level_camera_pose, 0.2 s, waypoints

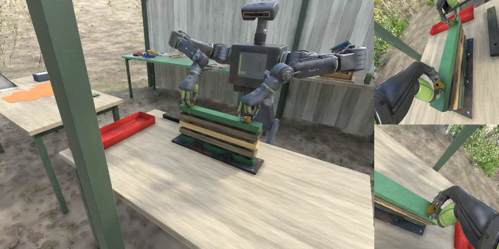R 16 384 1002, 1 100 1, -63 1 -77, 19, tips 16 29 124, 24 64 125, 6 62 124, -10 42 57, -22 42 51. L 263 384 825, 0 100 1, 100 0 3, 18, tips 16 -30 124, 24 -62 125, 6 -65 125, -10 -43 56, -22 -42 51. Base. Camera 1399, 0 45 89, 100 0 0
R504596500501600501437501423019t500500500i500500500m500500500r500500500l500500500 L566596456500600501600500503018t500500500i500500500m500500500r500500500l500500500 B500500500

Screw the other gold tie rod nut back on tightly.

R504596500500600501415501448004t504522492i497487496m500492496r500501499l501499500 L566596456500600500595500470003t498482494i498510497m500511496
